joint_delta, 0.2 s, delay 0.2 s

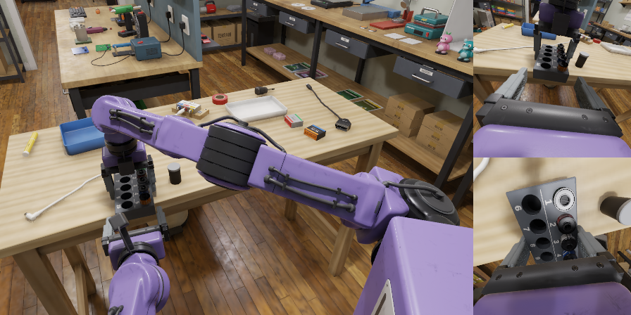R joints 110 -8 -52 49 80 -95 -124, 646 -380 30, 0 0 -100, -85 -53 0, 87. L joints 72 0 93 74 9 21 54, 576 -268 52, 52 -83 -21, -85 -53 0, 94. Torso joints 630. Camera 247 161 575, 19 -79 -58, -97 -24 0

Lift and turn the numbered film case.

R494499502505498511493507
